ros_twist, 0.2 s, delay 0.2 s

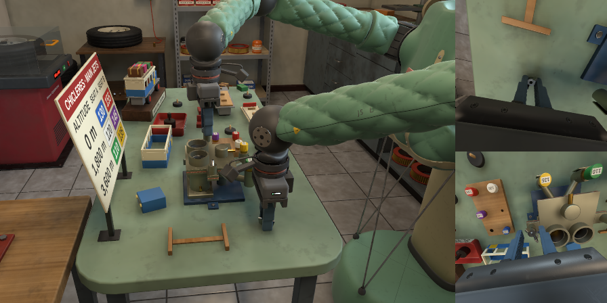R 806 180 124, 0 1 -100, -10 100 1, 32. L 701 422 15, 0 0 -100, 1 -100 0, 15. Base. Camera 854 1017 496, -10 -88 -46, -99 11 1

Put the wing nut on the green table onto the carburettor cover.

right_twist: {linear: {x: 0.000, y: 0.000, z: 0.000}, angular: {x: 0.00, y: 0.00, z: 0.00}}
right_gripper: {position: 0.032}
left_twist: {linear: {x: 0.001, y: -0.004, z: 0.172}, angular: {x: -0.01, y: 0.00, z: 0.12}}
left_gripper: {position: 0.000}
cmd_vel: {linear: {x: 0.000, y: 0.000}, angular: {z: 0.00}}
